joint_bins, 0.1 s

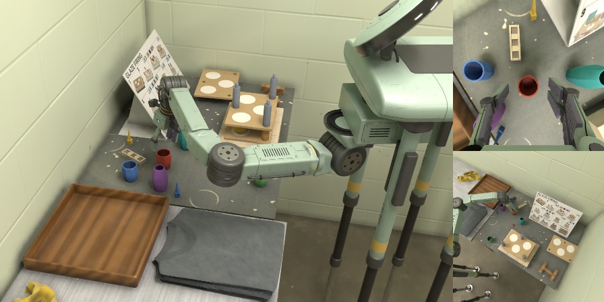R joints -20 94 81 92 92 87 -28, 757 -279 110, 17 -17 -97, -70 -71 0, 73. Torso joints 619. Base. Camera 686 1216 1158, -8 -80 -59, -100 8 3

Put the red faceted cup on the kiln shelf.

128 127 128 128 128 128 128 154 128 128 128 128
